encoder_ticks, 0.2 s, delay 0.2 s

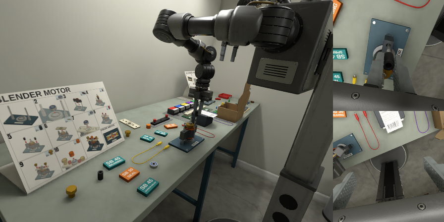R joints 142 12 -118 128 -46 31 -154, 375 -95 429, 0 0 -100, 0 -100 0, 110. L joints 91 14 -116 126 -68 -14 121, 362 124 155, 0 0 -100, -98 -19 0, 16. Torso joints 913. Base. Camera -152 878 447, 66 -68 -32, -68 -72 11
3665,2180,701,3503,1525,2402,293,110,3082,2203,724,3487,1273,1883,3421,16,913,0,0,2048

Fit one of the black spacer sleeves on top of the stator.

3665,2180,701,3504,1525,2402,292,110,3065,2200,718,3473,1276,1869,3411,0,913,0,0,2048
